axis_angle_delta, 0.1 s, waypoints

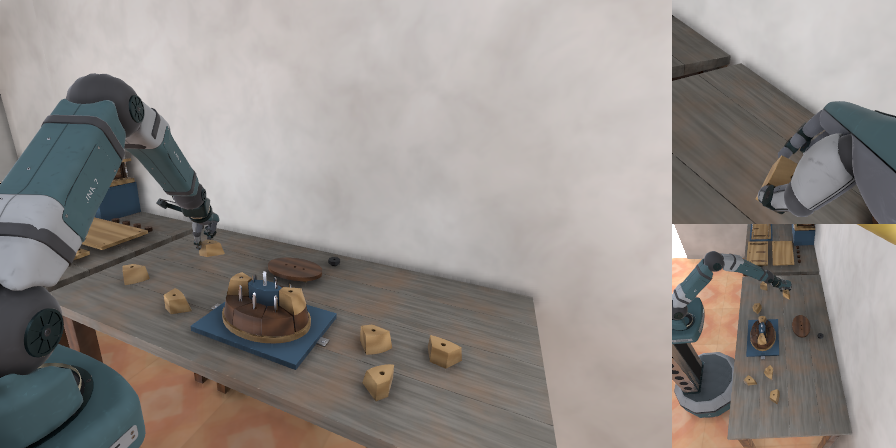R 687 295 88, 3 27 -96, 100 8 6, 21, tips 14 22 124, 15 72 125, 7 45 63. Base. Camera -93 -431 514, 88 33 -34, 36 -93 3

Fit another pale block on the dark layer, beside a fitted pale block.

position: -1.2 -10.4 2.2; rotation: -0.06 -0.02 -1.00 7.9; gripper: 0.6; thumb: 0.1 1.7 -0.4; index: 0.2 -1.7 -0.4; middle: 0.0 0.0 0.1
base: 0.0 0.0 0.0
